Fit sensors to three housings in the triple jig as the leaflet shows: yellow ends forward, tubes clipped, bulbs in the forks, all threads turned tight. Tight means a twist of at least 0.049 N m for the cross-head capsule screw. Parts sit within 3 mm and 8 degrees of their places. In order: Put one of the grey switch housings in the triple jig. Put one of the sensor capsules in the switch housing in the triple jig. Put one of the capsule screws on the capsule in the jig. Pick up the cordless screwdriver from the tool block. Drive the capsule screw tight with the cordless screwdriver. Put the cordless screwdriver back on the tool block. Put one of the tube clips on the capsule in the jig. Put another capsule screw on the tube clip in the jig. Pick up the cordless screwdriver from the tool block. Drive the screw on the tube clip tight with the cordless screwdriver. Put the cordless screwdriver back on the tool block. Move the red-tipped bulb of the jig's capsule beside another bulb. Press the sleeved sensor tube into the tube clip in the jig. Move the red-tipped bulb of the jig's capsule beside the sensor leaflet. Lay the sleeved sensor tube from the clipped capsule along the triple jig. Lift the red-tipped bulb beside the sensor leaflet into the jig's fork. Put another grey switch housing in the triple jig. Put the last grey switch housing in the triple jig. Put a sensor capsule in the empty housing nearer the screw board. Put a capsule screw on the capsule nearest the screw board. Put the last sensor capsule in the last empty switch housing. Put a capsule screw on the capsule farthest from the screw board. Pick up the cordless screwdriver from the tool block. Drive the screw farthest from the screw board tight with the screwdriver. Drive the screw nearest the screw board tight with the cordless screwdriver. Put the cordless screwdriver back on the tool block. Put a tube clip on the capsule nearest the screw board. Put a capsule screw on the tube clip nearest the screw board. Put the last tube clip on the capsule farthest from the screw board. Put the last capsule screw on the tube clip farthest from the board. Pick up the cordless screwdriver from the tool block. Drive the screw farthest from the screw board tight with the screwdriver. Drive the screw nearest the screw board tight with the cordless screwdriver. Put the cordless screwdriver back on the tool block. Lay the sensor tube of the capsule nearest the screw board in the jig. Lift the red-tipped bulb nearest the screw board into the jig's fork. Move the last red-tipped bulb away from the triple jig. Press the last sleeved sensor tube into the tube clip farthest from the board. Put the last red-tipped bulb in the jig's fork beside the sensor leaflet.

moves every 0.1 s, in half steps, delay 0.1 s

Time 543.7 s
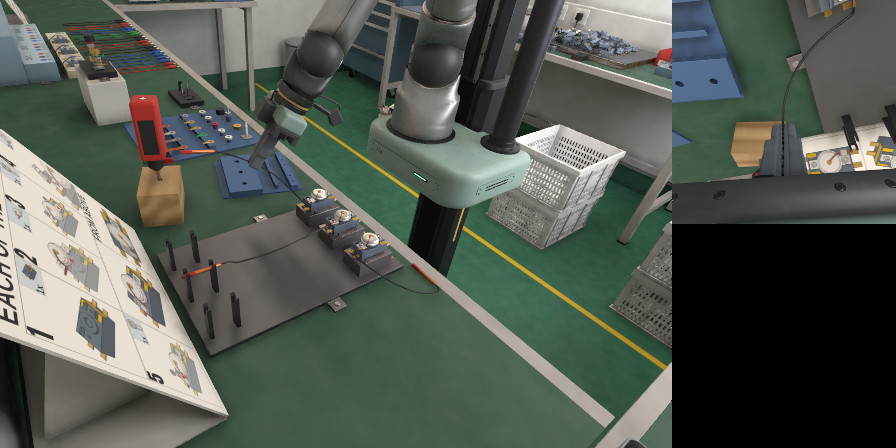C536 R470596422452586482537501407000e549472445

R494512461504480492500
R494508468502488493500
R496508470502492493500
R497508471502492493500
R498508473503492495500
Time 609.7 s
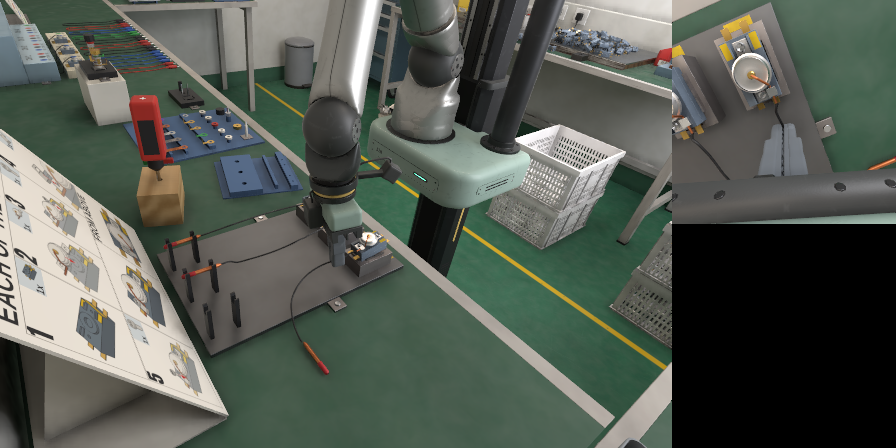C536 R510613379510599497529494405000e521486436

R497500500498522510500
R497498503499522511500
R497500503499522508500
R498500501499520508500
R497500500499516506500
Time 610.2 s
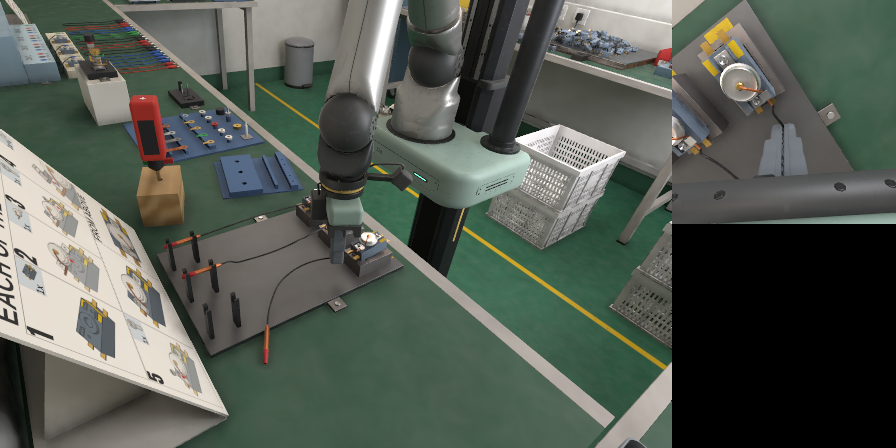C536 R510613380501600494509494401000e528483435

R499500498500508503500
hold
R500500500499494498500
R500502497501488494500
R503504497501482492500
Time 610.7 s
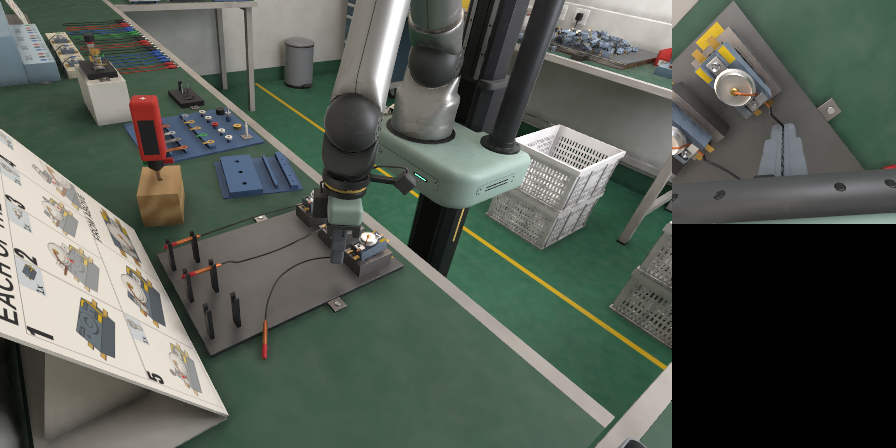C536 R510613380499600494503494400000e530482435

R505504496502480490500
R505502496501480489500
R506502498501480489500
R504502499502478490500
R506502498504478489500
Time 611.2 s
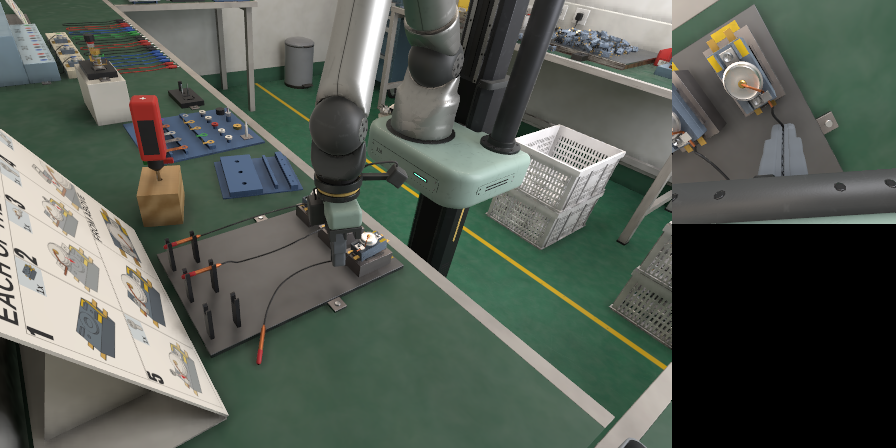C536 R511614379509599496520494402000e523485436

R506504498504480489500
R503502497504482489500
R504502499504480489500
R504502499502480490500
R503502500504484492500
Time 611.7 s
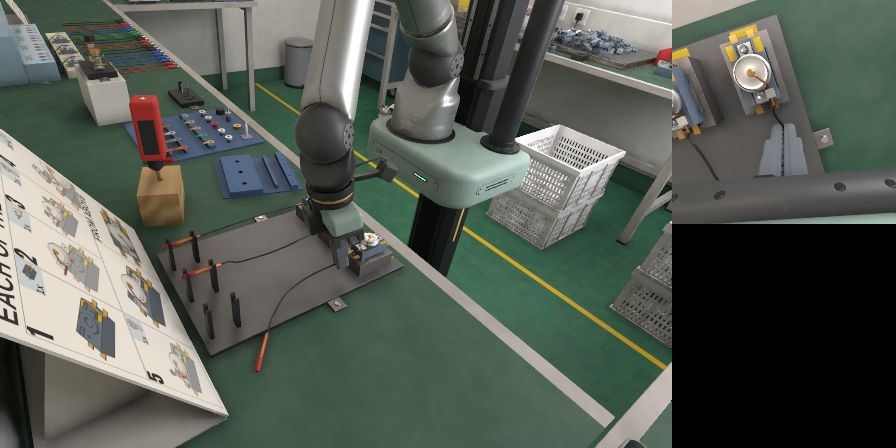C536 R512614379520598502539495408000e516489435

R503502500503488495500
R502500499502492496500
R500500500
hold
hold
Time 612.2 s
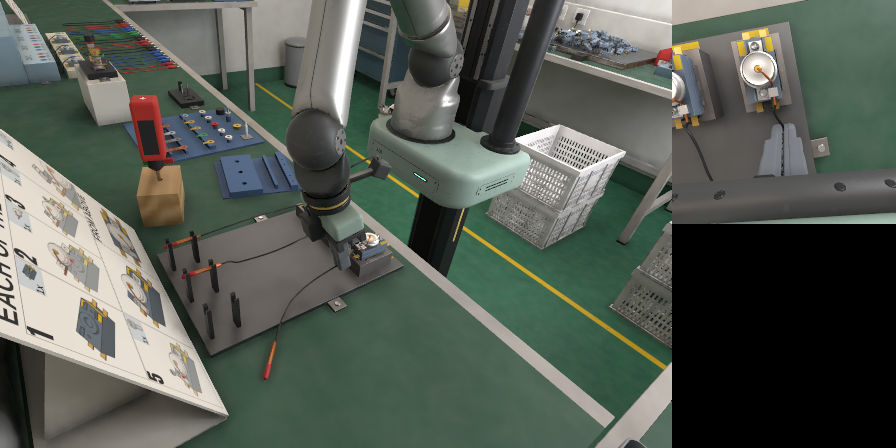C536 R513614378524597507548494412000e513491435

hold
R500500500500500500512
hold
hold
hold
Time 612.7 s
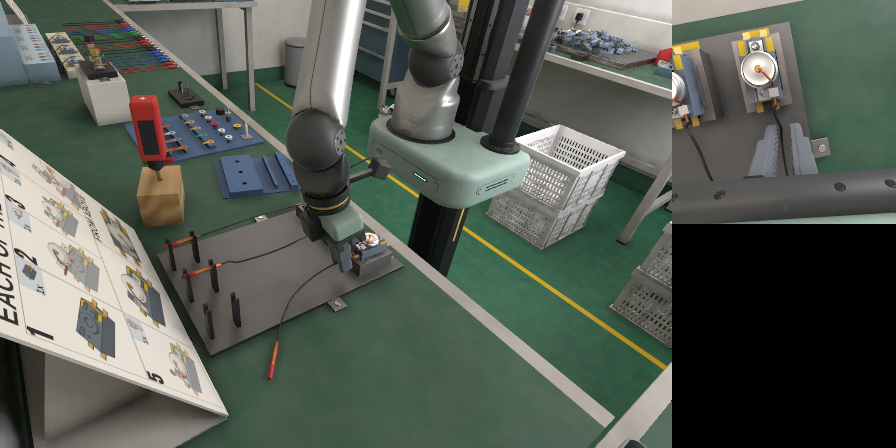C536 R513614379524597507548494412012e513491435

R500498500
R499494498
R497488500
R496482498
R495472497498498504540
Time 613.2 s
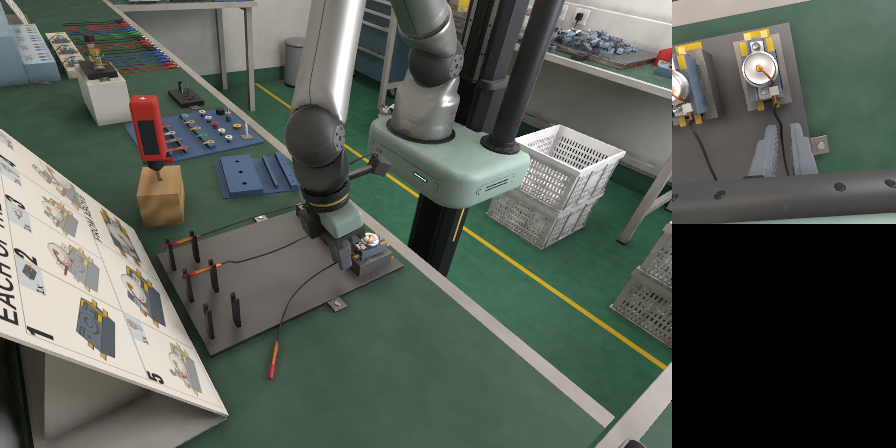C536 R512613378524597507548494412012e514491435

R491462492498496510540
R487448490494492518540
R483430486492490525540
R483426486492488528540
R487442487494490521519
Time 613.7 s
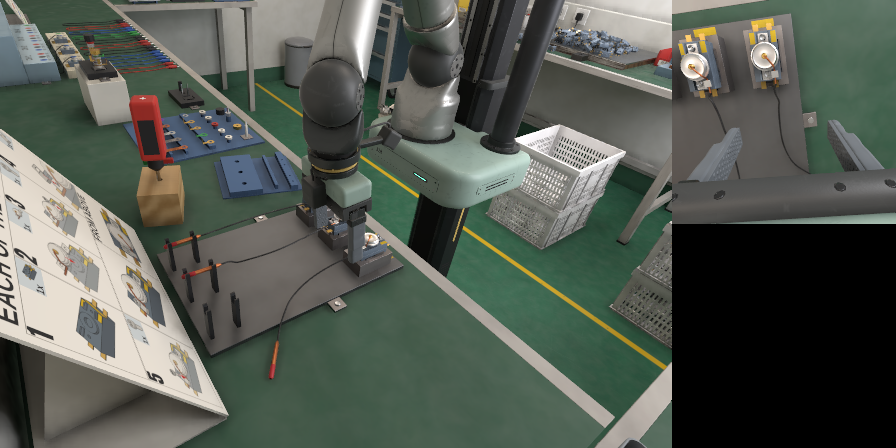C536 R509598376508600502554498416098e522483440

R491464492495494512500
R495484497
hold
hold
R500500500
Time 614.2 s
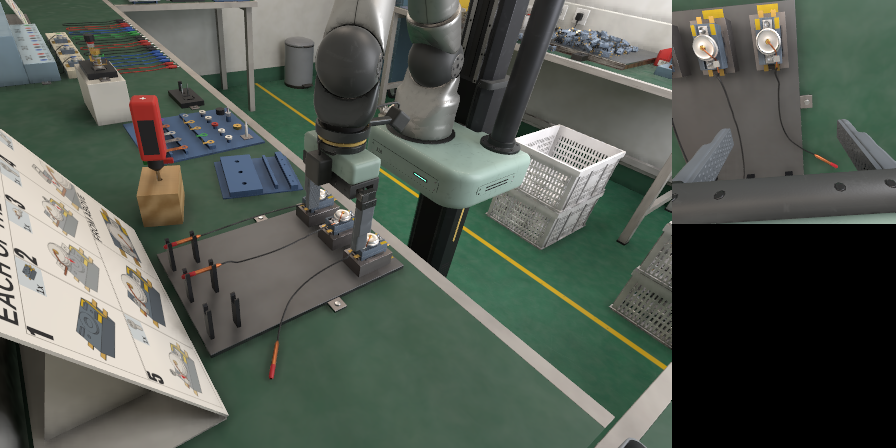C536 R507591374500600499557499418106e528478444

R502500499
R510500484
R523500465
R538500445
R547500432e504522458
R542500441
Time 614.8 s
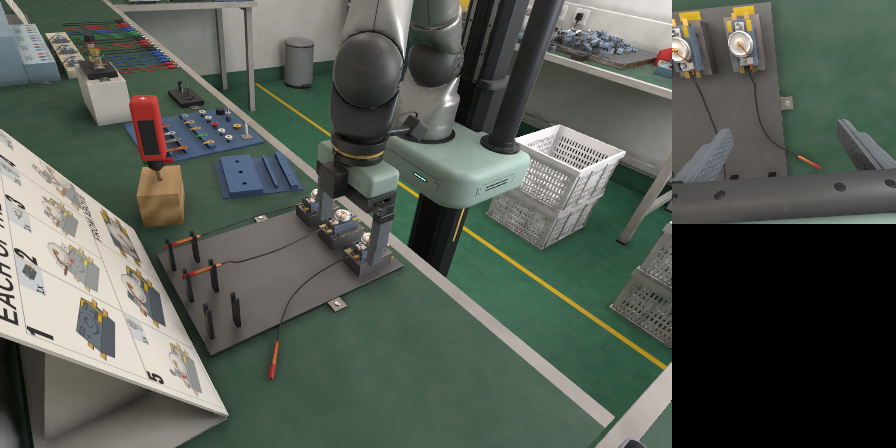C536 R514591365500600500557499418106e529480439

R528500458
R515500477
R505500491500500500500
R500500500
hold
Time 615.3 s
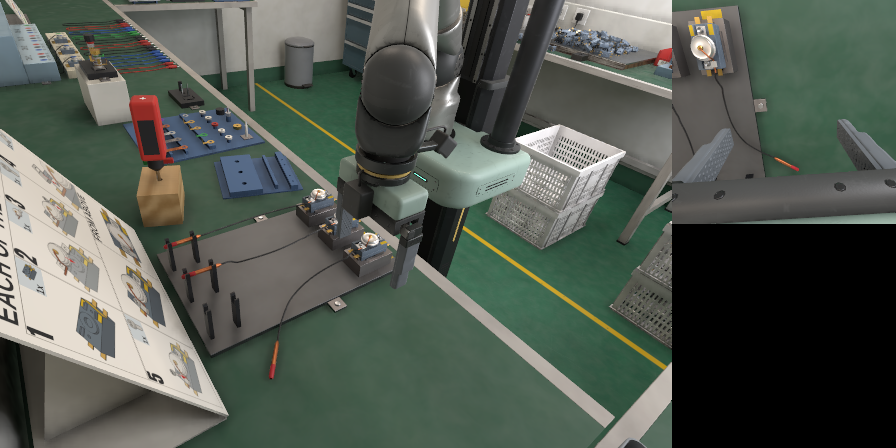C536 R519591357500600500557500418106e530484433

hold
hold
R485508504503494497460
R470520507505488493460
R452532511508482488460
R442538515511478485460
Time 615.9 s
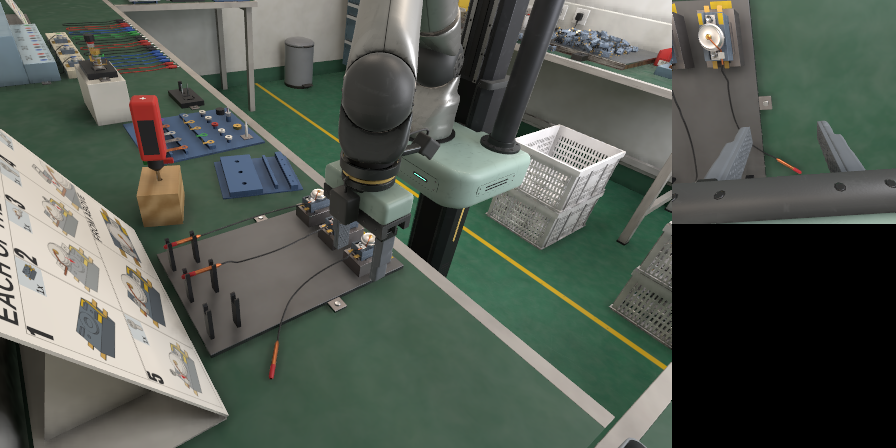C536 R515594358504600503562500422052e527485432

R434542518514476486465
R434544518515474487500
R434546518514474488500
R440548516512478490500
R462546511508486494500
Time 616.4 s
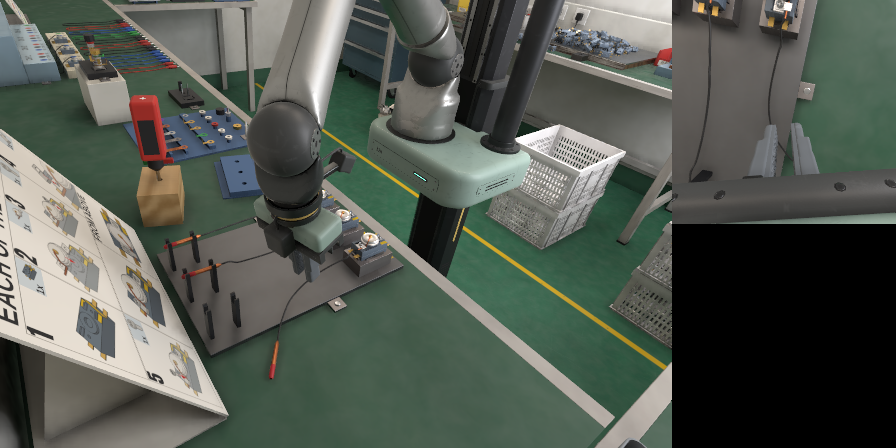C536 R497606363514597518579500439013e512499427

R485544504503494497500
R499538506
R504534505
R505530506
R505524506
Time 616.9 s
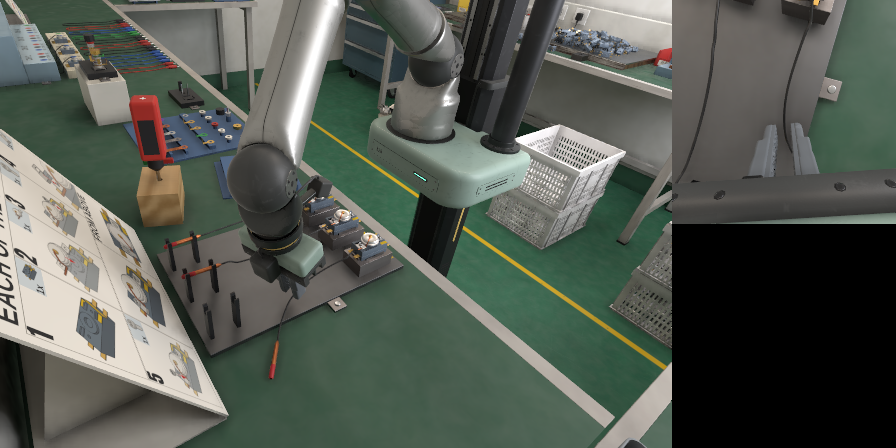C536 R494617365515597521582500442013e507508423

R503514503
hold
hold
R500500500500500500487
hold
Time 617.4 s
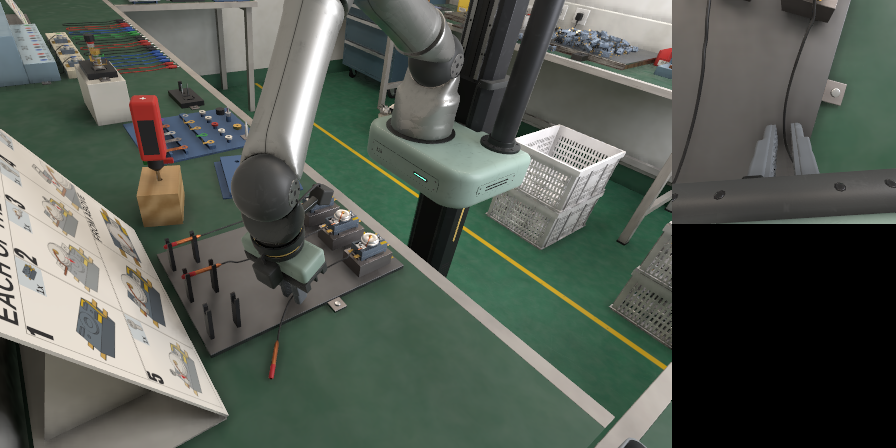C536 R494620365515597521582500442013e506509422

hold
hold
hold
hold
R502498496503506500500
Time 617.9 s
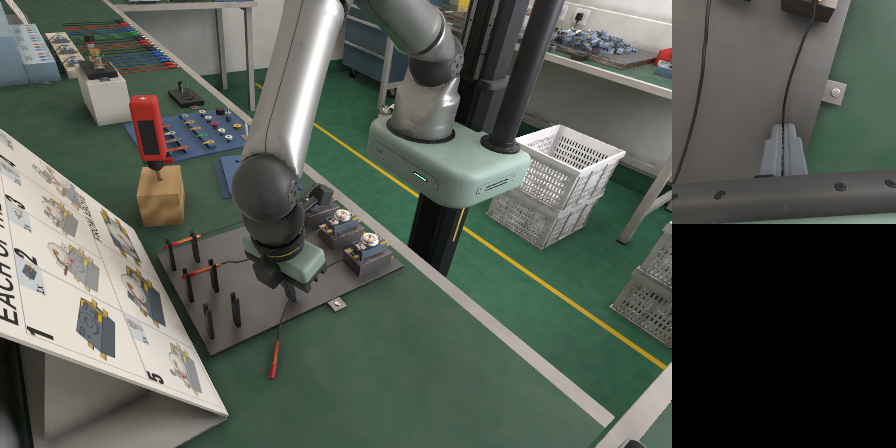C536 R495620365515597521582500442000e506509422

R501498492505514503500
R501498489508518504500
R501498489508520504500
R501498489507522502500
R501496492507522502500
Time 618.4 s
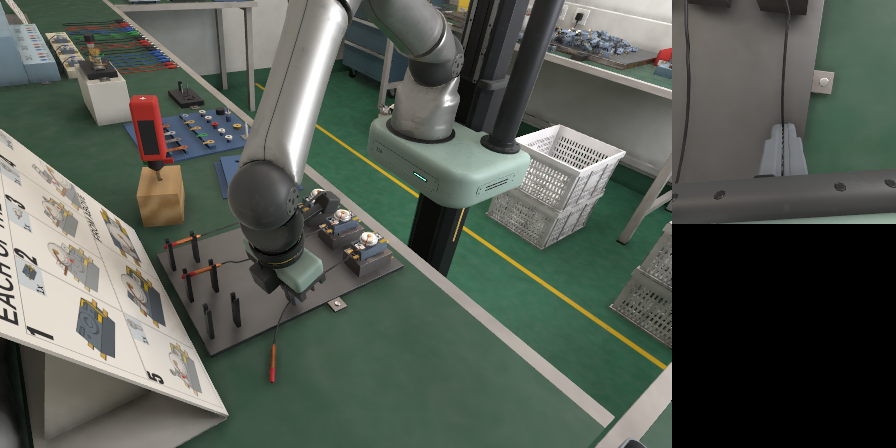C536 R495619363516596525572506431000e508511419

R496496498507522502500
R496496501504522502500
R494498505504522502500
R494498505506522501500
R494498502506522501500
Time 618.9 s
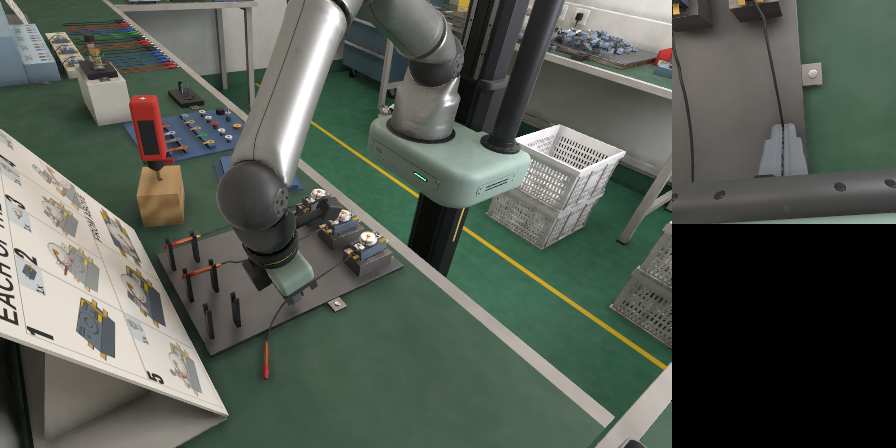C536 R494618363520594526556511418000e509512418

R496498501504522502500
R497496503503522500500e490502506
R495496504504524499500
R495498504504524499500
R498498501504522499500
